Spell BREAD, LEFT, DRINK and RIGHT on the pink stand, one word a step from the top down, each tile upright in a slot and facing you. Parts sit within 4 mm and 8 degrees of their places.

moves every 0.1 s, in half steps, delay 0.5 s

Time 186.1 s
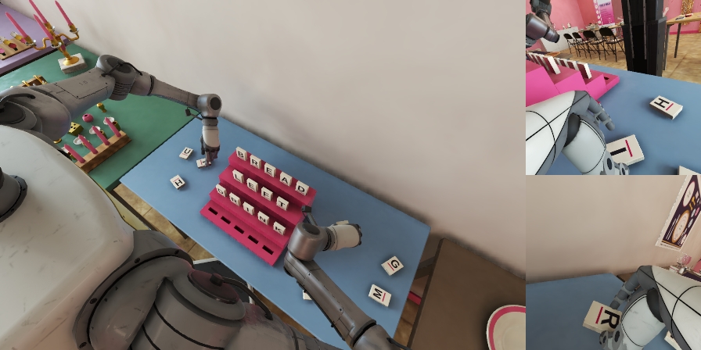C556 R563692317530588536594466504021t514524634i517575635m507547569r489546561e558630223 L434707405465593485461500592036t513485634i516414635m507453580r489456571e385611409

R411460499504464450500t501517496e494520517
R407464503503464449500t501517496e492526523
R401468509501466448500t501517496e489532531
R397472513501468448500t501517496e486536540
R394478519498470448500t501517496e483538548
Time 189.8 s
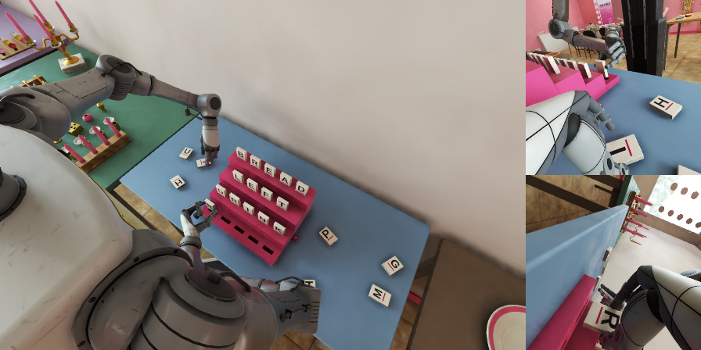C556 R449699342555524580418494558022t514523634i517575636m507548568r489547561e520667260 L434707406465593485461500592036t513485634i516414635m507453580r489456571e385611409

R500516497
Rt501508499i501489498
R503504497t501506499i501491498
Rt501508498i501489497
Rt501506499i501491498
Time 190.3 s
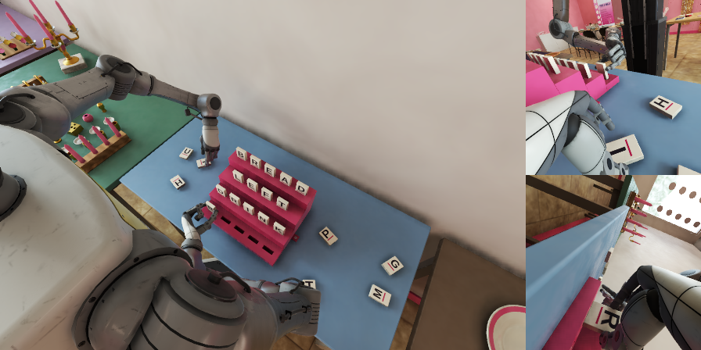C556 R449701342555524580419493558022t514523634i517575636m507548568r489547561e520667260 L434707406465593485461500592036t513485634i516414635m507453580r489456571e385611409

R500500497i501493498 L500500497i500502500
R500504497t500502500i500498500 L500516497t501496500i500505500
R500508497t500499500i500500501 L501530496501500499500t501493500i500508500
R501506499i500501500 L501528496t502490500i500510500
Rt500499500 L501516499t502491500i500504500
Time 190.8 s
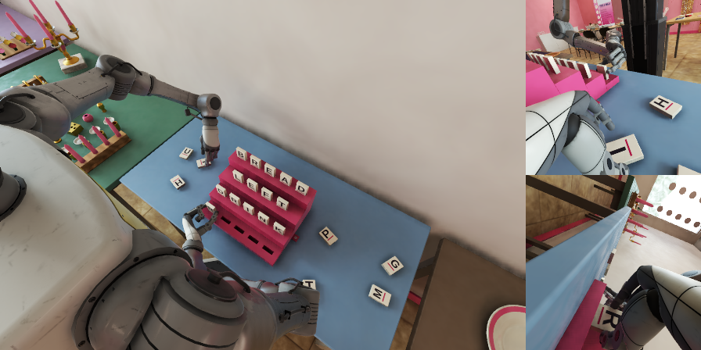C556 R449703342555524580418493558022t514524634i516576635m507548568r489547561e519667260 L434707406465593485461500592036t513485634i516414635m507453580r489456571e385611409

R499498496t500499500i501501500 Lt501493500i500504500
R496498490t500497500i501503500 L500502497t499500499i500504499
R489496483t499494500i500507500m500499504r500499503e499502499 Lt500494498i501511498m500500498r500500497
R484490476500498500500t499492500i500508500m500499507r500498506 L500500497t500487497i502516496m500500496
R489474472494490500500t499495500m500498508r500497507 L500494497t501485497i502515496r500500497
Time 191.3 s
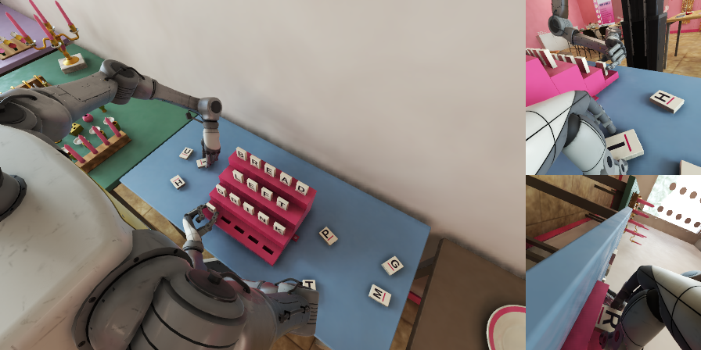C556 R449705342555524580419493558024t514523634i516578636m507548568r489547561e519668260 L434712405466593486461500592023t514477634i516423635m507453580r489456571e386615407

R501458473487482499500t500498500m500500506r500499506 L500486497t501483497i502516497m500500497r500500497
R525446480477468500500m500500505r500499504e595444512 L503478497t501485497i502513497m500500497r500500497
R548444486470456502500e633406530 L504472493500500497500t501491499i501508499m500500497r500500497
R568446488467450502500e652374540 L511458483500500492500t500493499i500506499m500500497r500499497
R576450485466450500500r500500501e647350539 L515446473501500484500t500493499m500500497r500499497
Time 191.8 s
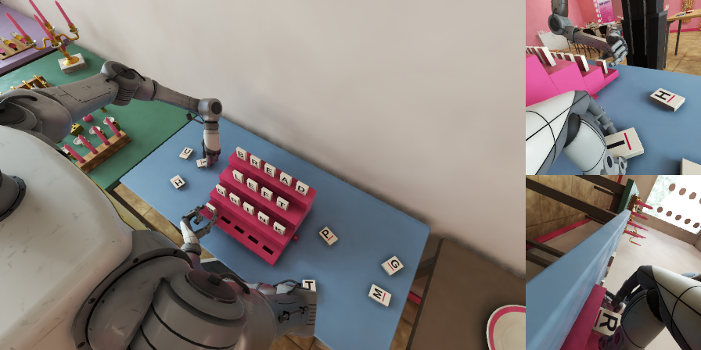C556 R446704339554524581418493557033t513517634i516584636m507547572r489545564e518668259 L434712406465593486461499592022t514477634i516426635m507453578r489456569e386615407

R578456481467452499500e630336528 L517442460501500476500t501492499i501508498m500500497r500499497
R579460477469454500500e609330512 L515444453503500472500t500490499i501510498m500500497
R576466474473458502500e583346492 L512450445503498469500t501488498i502511497m500499498r500499498
R572472476476464502500e561372476 L511454441501498467500t501486497i502513497m500499498
R571476477476466502500e542398460 L508458438500498466500t501485496i502514496r500499499
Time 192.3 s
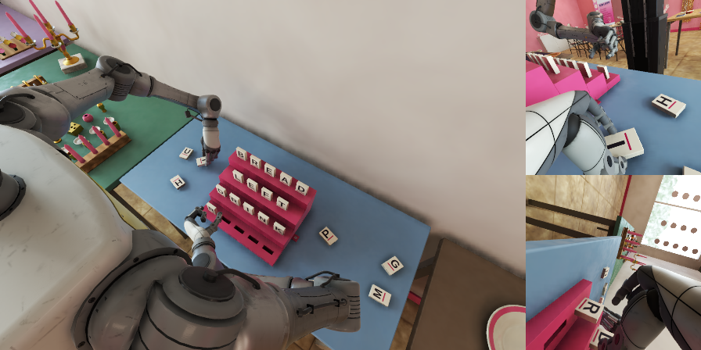C556 R454692335528542586405503530036t513515634i516587636m507547580r489543570e544650263 L436706404468594486461500592022t514477634i517425636m507453573r489456565e383611409

R569478476477468500500 L505464435501498465500t501483496i501516496
R571482474480468500500 L504468434503496463500t501483496
R572482473480468500500 L502472432503496463500t501483497i502516496
R578482470480466500500 L502474432503494463500t501483497
R585482468480464500500 L502478432503494463500t501483497
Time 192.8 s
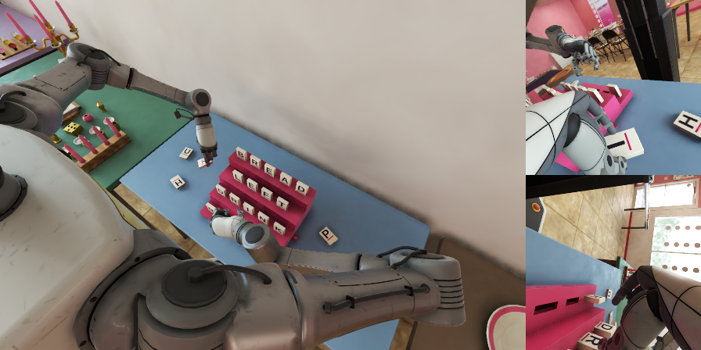C556 R472683328495563577401505489036t513515634i516587636m507547580r489543571e570611263 L441693392492599489462507592022t514477634i517426635m507452569r489454561e367602410

R593482466480462497500 L501482431504492465500t501484496
R599484463480460497500 L500484432504490465500t501484496
R606486461480456497500 L500486432505490466500t501484496
R613488460480454497500e502462524 L498490434507488467500t501484497
R621490460483454497500e500468531 L501492434507486467500t501484497
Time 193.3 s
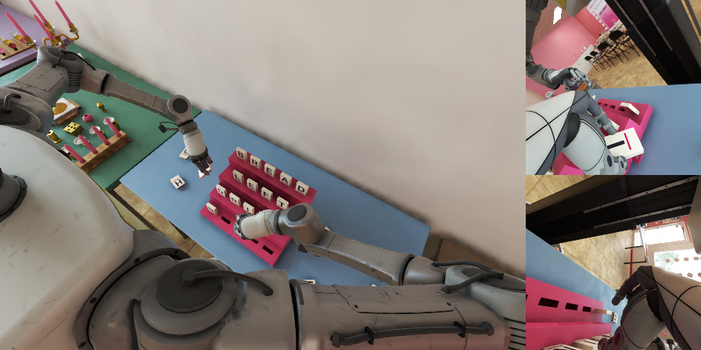C556 R491678319472577558410499457036t513515634i516587636m507547580r489543571e576591250 L444684374527596494463517591021t514476634i516426635m507452568r489454560e347603403

R623494461484452496500 L502494435507484467500t501484497
R624498463487452493500 L504498436510482470500t501483496
R624502465490452493500 L505500438511480472500t501483496
R626506470491452494500 L507502442513480473500t501486497i502513497
R626512472493452493500e496502552 L508508446514478477500t500485497i502515496
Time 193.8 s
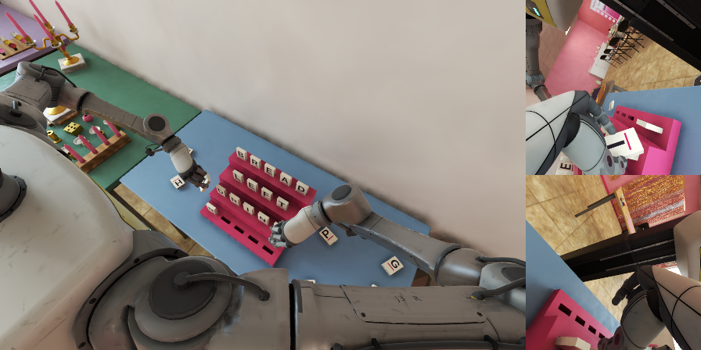C556 R518674308455584531433491426036t513515634i516587636m507547580r489543571e576579251 L446680357555584503460523589022t514476634i516426635m507452568r489454560e332612393

R627518477497454492500e496506552 L511512449515476479500t500484497i502516496
R626522481500454492500e495510548 L512514453518474482500t501486497i502514497e487574414
R624528482500454492500 L515516459518472484500t500488497i501512497e501566425
R624534488503454491500 L518518465520472489500t500490498i501510498e514562432
R622544494506454491500 L521526470520474491500t500492498i501508498e522562438
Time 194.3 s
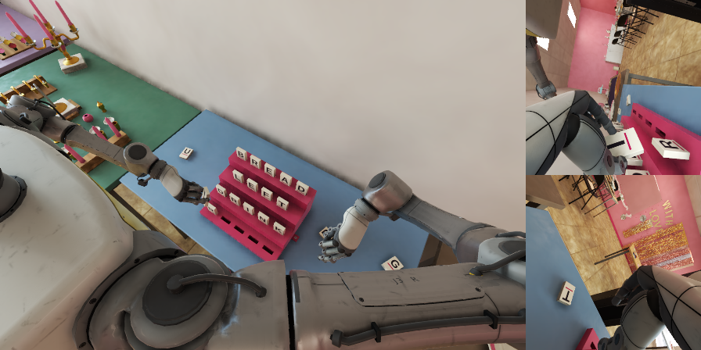C556 R547674299450586506465486407036t513515634i516587636m507547580r489543571e576578258 L448679343571568519453526584022t514476634i516426635m507452568r489454560e323626378

R617552498508456491500 L524530476521474496500t500492499e529562436
R609562501510458490500 L528536483521472498500t500493499i501506499e538562433
R600572504513460490500 L530540490521474501500t500491499i501508499e542560432
R582578505511468491500 L530544498518478504500t500489498i501510498e542552443
R559578505508476491500 L527544504516482504500t500487498i501512497e539540460
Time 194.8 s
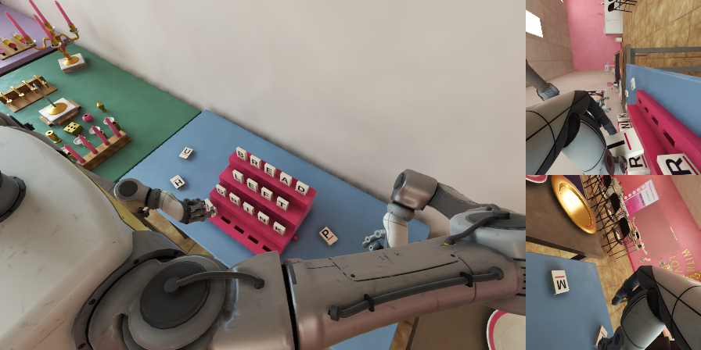C556 R579680293455588487504487401036t513515634i516587636m507547580r489543571e575581269 L452683333572552546437521575022t514477634i516426635m507452568r489454560e322644357

R531562505 L517534506509490503500t501486497i502514496e528522480
R511540503503494494500 L506522506504496501500t500484497i502515496
R501518501 L499510504t500486497i502513497
Lt500491498i501508498
Lt500493499i501506499
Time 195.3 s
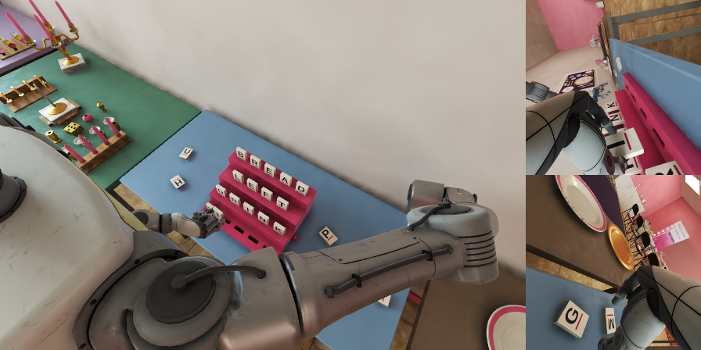C556 R607697294464591481537496407036t513515634i516587636m507547580r489543571e571596278 L460692331559540570421509561022t514477634i516425636m507452568r489454560e331659340

R499498499 Lt500493499
Lt500493499m500500501
Lt500493499
Lt500493499
R496496501 Lt500493499r500500501
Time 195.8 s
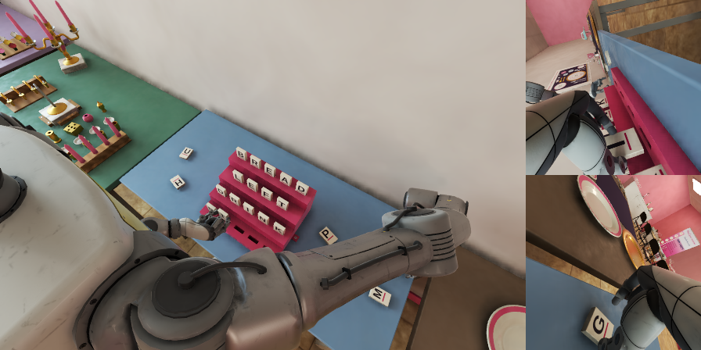C556 R611707295467592481543497410036t513515634i516587636m507547580r489543571e567606281 L462698332555537575418505558022t514477634i516426635m507452568r489454560e335662337

Lt500493499
Lt500493499
Lt500493499
Lt500493499
L499502499499500499500t500493499
L499508499499500496500t500493499
L499510499499498496500t500493499
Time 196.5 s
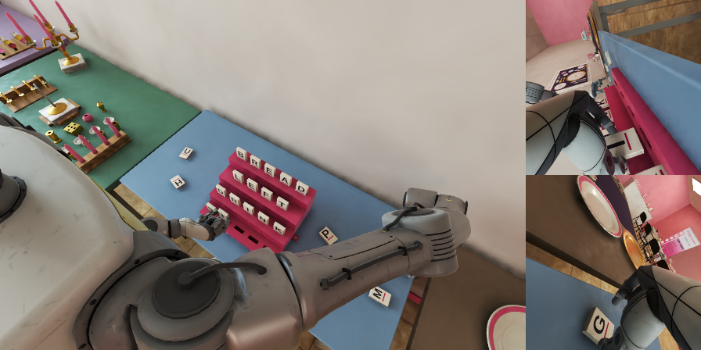C556 R611707295467593481543496410036t513515634i516587636m507547580r489543571e567606282 L462698332555537575418505558023t514477634i517425635m507452569r489454561e335662337

L500510500t500493499
L499508499
L497510500
L497512500
L497516500
L499514499
hold
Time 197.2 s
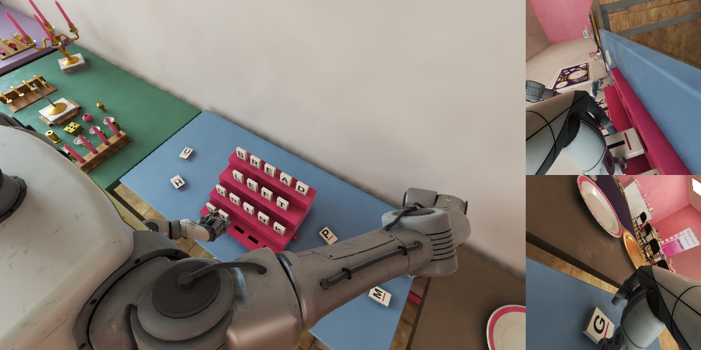C556 R611707295467593481543496410036t513515634i516587636m507547580r489543571e567606282 L462700332555537575418507557023t514477634i517425635m507452569r489454561e335663337

L497500500
hold
hold
hold
R496504504i500498500 L499500499t500494499i500505499
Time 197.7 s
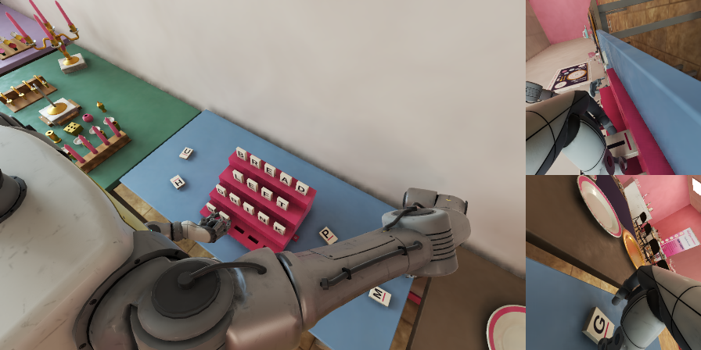C556 R611707295467593481543496410036t513515634i516587636m507547580r489543571e567606282 L462703332555537575418507557023t514477634i517425635m507452569r489454561e337663338

R494510509500498500500t501504500i500495499 L499502499t500498500i500502500
R496518507t501507500i500492499 L497502500t500501500i500499500
R496522501t502510500i500490500
R496518499t502509500i500496500 L496500496t500501500i500499500
R499510499t501507500i500496500m500500501 L494498492t500501500i500499500
Rt499500500 L487494485t499503500i500497500
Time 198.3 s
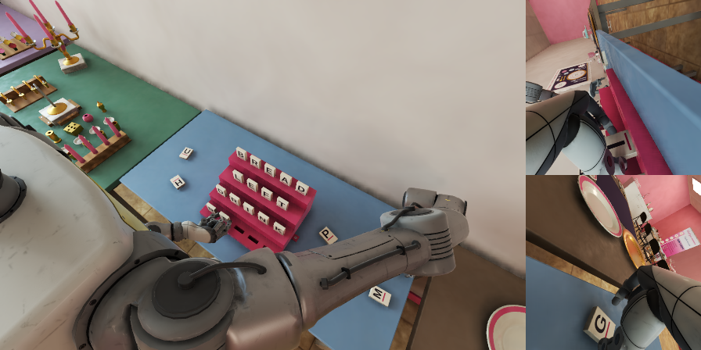C556 R611708296467593481543497410034t513516634i516584636m507547580r489543571e566608283 L462704332555537575418507557023t514478634i516425635m507452569r489454561e336663338

R496500499t500505499i501489498m500500498r500500498 L480490477499502499500t499506500i500492500m500501503r500501503
R496494499t500512497i502483496m500500496r500500497 L472480472496510499500t499506500i500491500m500501506r500501505
R497488500t501514497i502483496r500500497 L463468472490520499500t500503500m500500506r500501506
R496476501t501517496i502483496m500500497r500500497 L453456482484534502500m500500507r500501505
R487466501503502503500t501517496m500500497r500500497 L450450496483548506500r500502504
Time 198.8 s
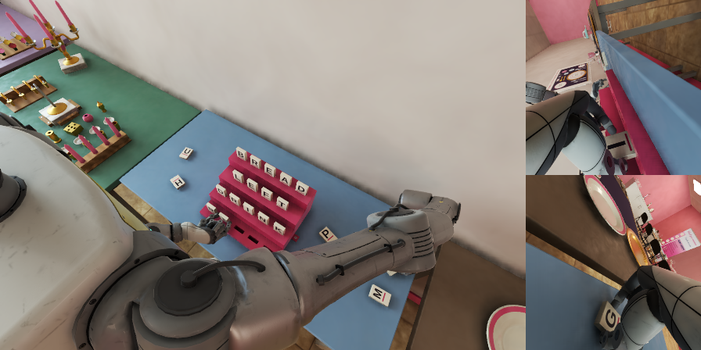C556 R611712296467593481544497410022t514524634i516578635m507547580r489543571e563613284 L461704331555537575418507557027t514480634i516423635m507452569r489454561e336663337

R458458506509506514500t501517496m500500497r500500497 L455452512486554511500m499501504r500501503
R424458509513510527500t501517496m500500497r500501497 L465458521490556516500e501402641
R397464508516514535500t501516496m500500497r500501497 L470466533496556521500m500500501r500500501e518400636
R383474502514518540500t501516497m500500497r500501497 L472474540502554527500e522410609
R377478499513520541500t501516497m500500497 L473482544506552531500e529416593
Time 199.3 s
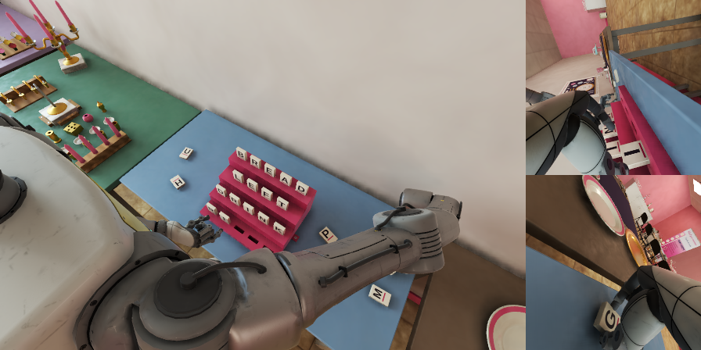C556 R611709296467593481544497410020t514524634i517575635m507547575r489543567e565610284 L453696325567543560430512570036t513485634i516414635m507453577r489456569e328656344

R376480498510520541500t501517496m500501497r500501498 L471490550509548537500e542422586
R374480496507522544500t501517496 L472494554512546540500e551428582
R374480494504524544500t501517496m500502499r500502499 L469500560514544542500e558434575
R376476492503526542500t501517496 L468504561516540544500e564442566
R374474494500528542500t501517496 L465508561517538545500e568452556
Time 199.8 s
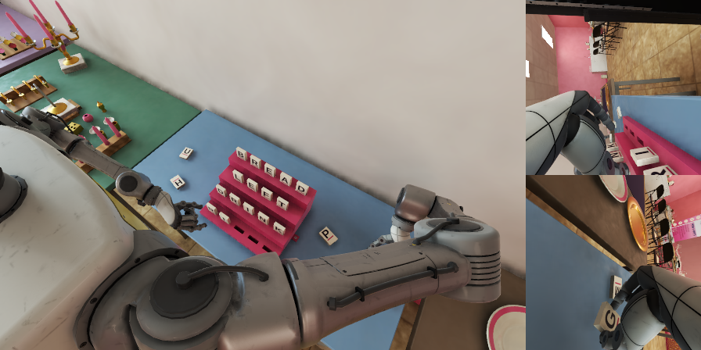C556 R583700299441581498529519406021t514524634i517575635m507547570r489545562e573595269 L444688331577562518473505596035t513485634i516414635m507453580r489457571e328627381

R374472494499528544500t501517496 L464510562519536547500e571460551
R376470495497528545500t501517496 L462510564520534548500
R376468495495530545500t501517496 L461512562520532548500
R376464498492530545500t501517496e491536466 L461512562520530551500
R377462499489532548500t501517496e490538468 L458514562520530551500
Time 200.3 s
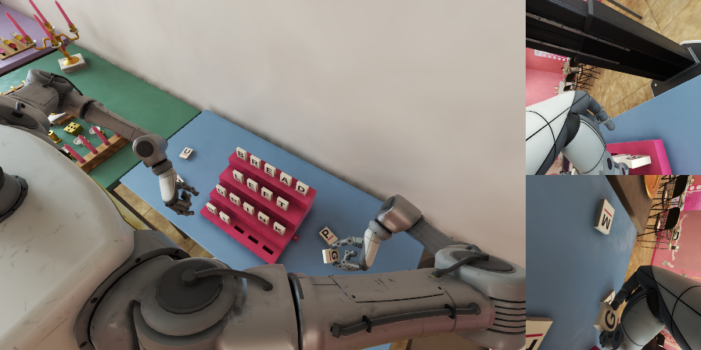C556 R553695298419558514503527404022t514524634i517575635m507549568r489547560e574596259 L435689344556583503508491599035t513485634i516414635m507453580r489457571e338613396

R380460502488534550500t501517496e487544468 L458516562522530552500
R383458505485534550500t501517496 L457520561522530552500
R388456508485532550500t501517496 L458524557520528551500
R395458512482532550500t501517496 L462538550519524547500
R401458515480532551500t501517496 L469548540514520540500
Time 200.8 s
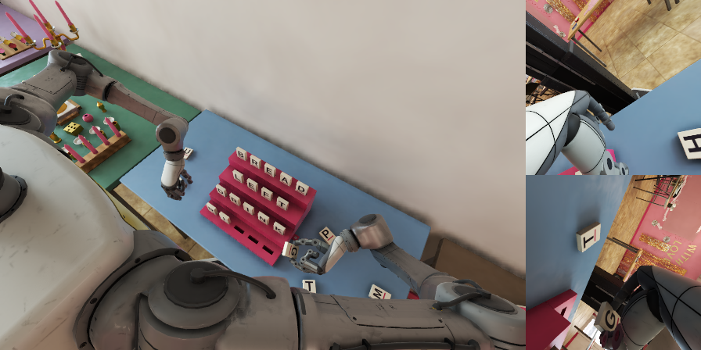C556 R520685299409525534470517406022t514524634i517575635m507549568r489547560e573603248 L423693360519598506542486590035t513485634i516414635m507453580r489457571e356605406

R410460517480532551500t501517496 L480546523509514525500
R418462517478530551500t501517496e464564473 L490536510506506511500
R425464519478530551500t501517496e460564478 L496520501
R431466522478528551500t501517496 L497506500
R439468524478528551500t501517496
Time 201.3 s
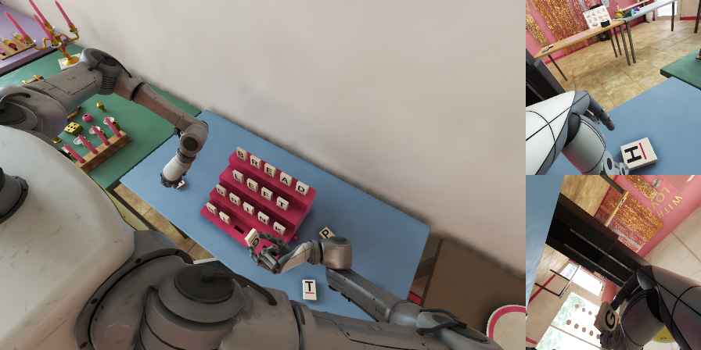C556 R490671303421492560442479421022t514524634i517575635m507549568r489547560e568618237 L410702376477595523568498574035t513485634i516414635m507453580r489457571e379609410

R448472524478526551500t501517496
R455476523478526551500t501517496
R462480524478524551500t501517496
R468484524479524552500t501517496e432566478
R472488526479524552500t501517496e428564482
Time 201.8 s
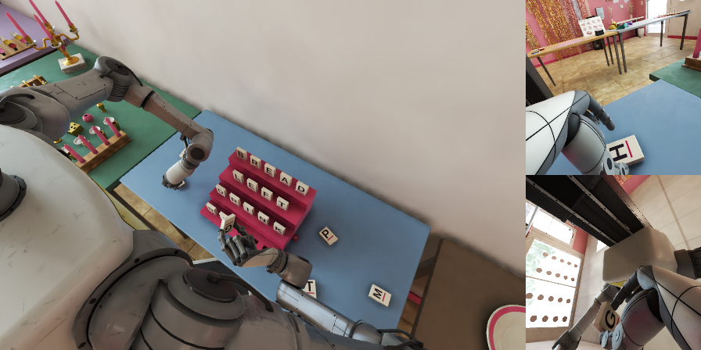C556 R473662308443477579443442442022t514524634i517575635m507549568r489547560e560631232 L409707378473593526570500572035t513485634i516414635m507453580r489457571e382612408

R478492523481524554500t501517496e422560479
R483496523481522554500t501517496e416556479
R487502521482522555500t501517496e414552482
R490506518482522555500t501517496e414546485
R494510517485522555500t501517496
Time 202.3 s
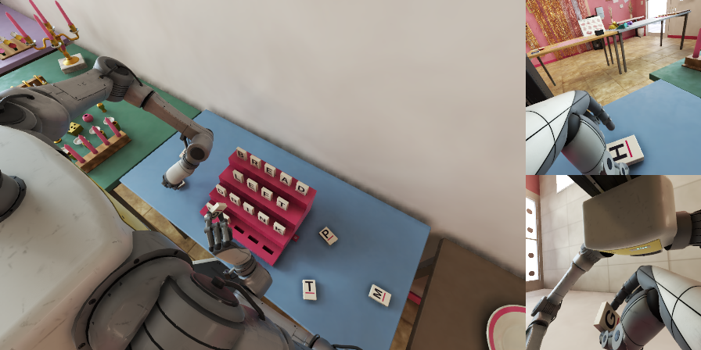C556 R465656316473474593468412466022t514524634i517575635m507549568r489547560e544649225 L409707378473593526570500572035t513485634i516414635m507453580r489457571e382612408

R499514516486522557500t501517496
R501520513488522555500t501517496
R503522511489522557500t501517496
R504526510492524557500t501517496e415526500
R507530507493524555500t501517496
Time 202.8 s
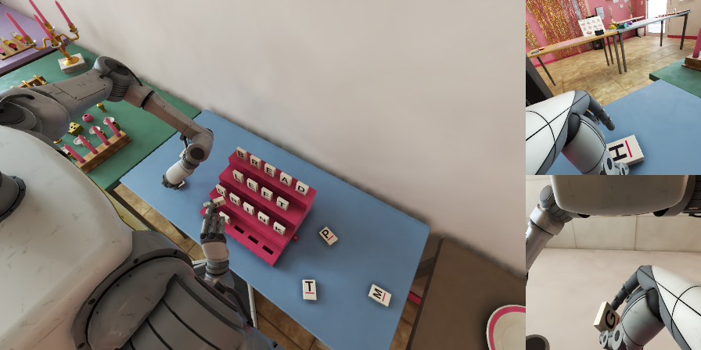C556 R463657323505485599515402485022t514524634i517575635m507549568r489547560e519664219 L409707378473593526570500572035t513485634i516414635m507453580r489457571e382612408

R510534504493524555500t501517496
R511536503496524555500t501517496
R511540500499526555500t501517496
R511544497500526554500t501517496e432508512
R513546496503528554500t501517496e438506514
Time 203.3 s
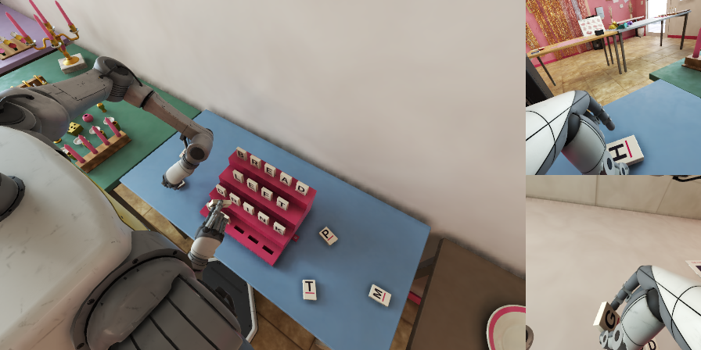C556 R465664326528502596559421485022t514524634i517575635m507549568r489547560e496672218 L409707378473593526570500572035t513485634i516414635m507453580r489457571e382612408

R514550494505530552500t501517496e438504514
R514554491505532552500t501517496e441500514
R515556490507532552500t501517496
R517560491510532547500t501517496e442496510
R516560493509528540500t501517496e431492502
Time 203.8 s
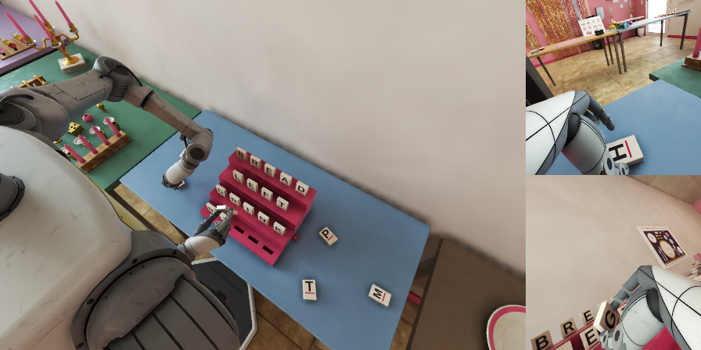C556 R469675326542518589583453471022t514524634i517575635m507549568r489547560e481674219 L408707378473593526570500572035t513485634i516414635m507453580r489457571e382612408

R511548494504520527500t501517496e446492500
R507532496503510514500t501517496
R504516499500504506500t501517496
Rt501517496
Rt501517496
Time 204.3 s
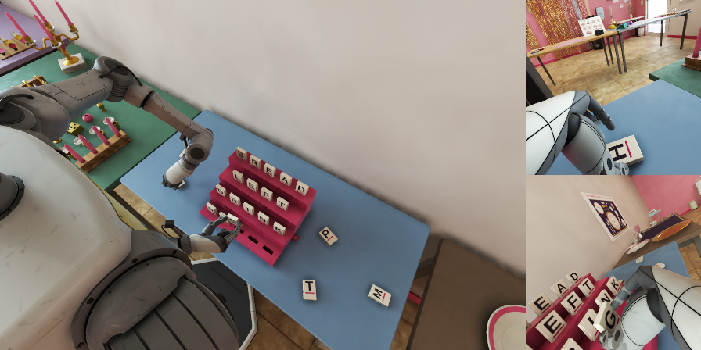C556 R474693324554535576582498443022t514524634i517575635m507549568r489547560e462673223 L409707378473593526570500572035t513485634i516414635m507453580r489457571e382612408

Rt501517496
Rt501517496
Rt501517496
R503498497t501517496
Rt501517496 L501498496
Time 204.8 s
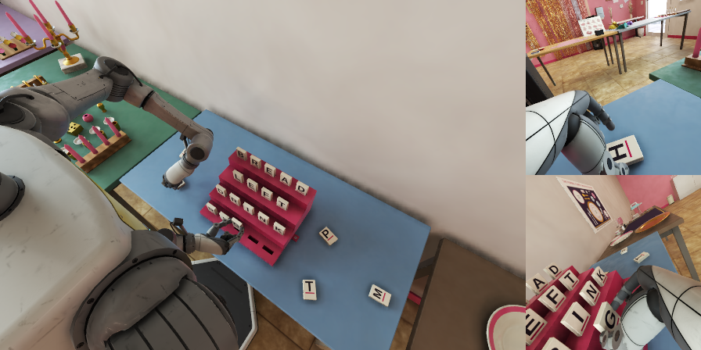C556 R475697324556538574579504439022t514524634i517575635m507549568r489547560e459673223 L408707378473593526570500572035t513485634i516414635m507453580r489457571e383612408

R503500497t501517496
Rt501517496
Rt501517496
Rt501517496
R499500496t501517496
R500506494500498500500t501517496
R501510493t501517496
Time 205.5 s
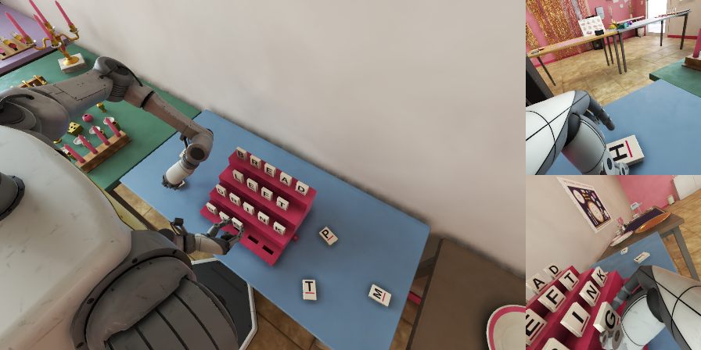C556 R475698324556538574579504439022t514524634i517575635m507549568r489547560e459673223 L409707378473593526570500572035t513485634i516414635m507453580r489457571e383612408

R500508494t501517496
R500508497t501517496
R500510497t501517496
R501512499t501517496
R500516497t501517496
R500514497t501517496
Rt501517496
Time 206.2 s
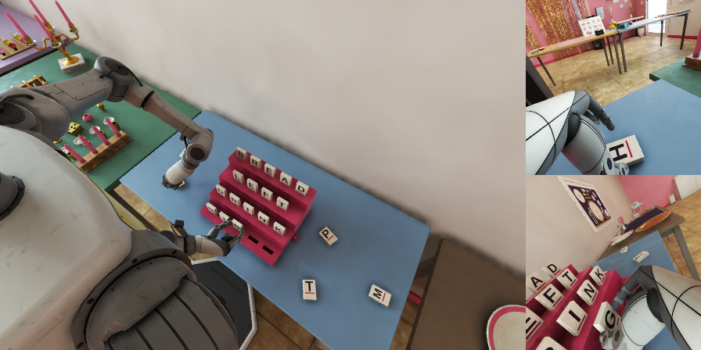C556 R475699323555538574579504439022t514524634i517575635m507549568r489547560e460673222 L409707377473593526570500572035t513485634i516414635m507453580r489457571e383612408

Rt501517496
Rt501517496
Rt501517496
R501502499t501509498i501492498 L501506499t501498500i500503500
R501504499t500501500i500499500 L503524497t501494500i500507500
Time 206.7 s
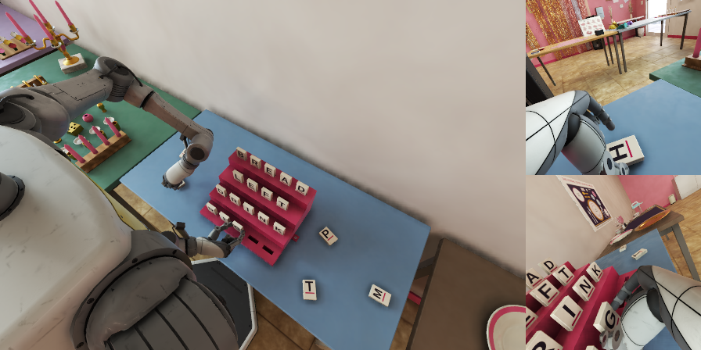C556 R475703323555538574579504439022t514524634i517575635m507549568r489547560e460673223 L409707378473593526570500572035t513485634i516414635m507453580r489457571e383612408

R500504497t500499500i500501500 L504530496500502500500t502491500i500510500
L503522497t502490500i500510500
R499500496t500499500i500501500 L501510499t501492500i500505500
R497498494t500499500 Lt500502500i500502500
R493496487t499495500i500505500m500500501 Lt500496499i501508498m500500499r500500499
R487494479t499493500i500509500m500499505r500498505 Lt500490497i501515496m500500496r500500497
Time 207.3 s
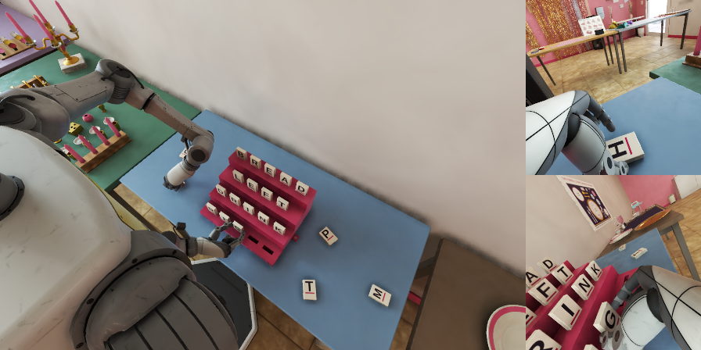C556 R475704323555538574579504439024t514523634i517576635m507549568r489547560e460673223 L409711377473593526570500572027t514480634i516420636m507453580r489457571e384615407

R484488468503494500500m500499506r501497507 L500498497t501485496i502518495
R487480453504486499500m500500506r501497507e528490446 L500492497t501485497i502516496m500500497r500500497
R498476439507472496500m500500506r500499506e565484420 L500480497t501486497i502514497m500500497r500500497
R517478429508456491500m500499505e611472399 L503472497499498496500t500491499i501509499m500500497r500500497
R531480429510444490500m500499504e645458399 L507456496494494486500t500493499i501507499m500500497r500499497
